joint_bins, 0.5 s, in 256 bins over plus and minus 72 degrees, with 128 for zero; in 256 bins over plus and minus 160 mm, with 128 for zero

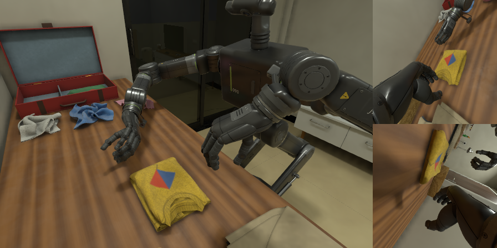R joints 83 39 -81 99 64 -19 -67, 635 -17 88, 91 25 -34, -29 95 -7, 60, tips 15 9 125, 21 84 125, 4 84 125, -13 85 122, -27 87 109. L joints 93 73 -56 118 97 -77 6, 450 270 182, 0 0 -100, -76 65 0, 30, tips 15 -24 124, 21 -69 125, 4 -69 125, -12 -70 122, -28 -72 109. Torso joints 168. Base. Camera 713 511 471, -47 -72 -51, -84 55 0

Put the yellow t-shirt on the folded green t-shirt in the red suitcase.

124 120 147 115 173 91 145 159 128 128 128 128 128 128 128 128 128 128 128 128 128 128 128 128 128 128 128 128 128 128 81 128 128 128 128 128 128 128 128 128 128 128 128 128 128 128 129 128 128 128
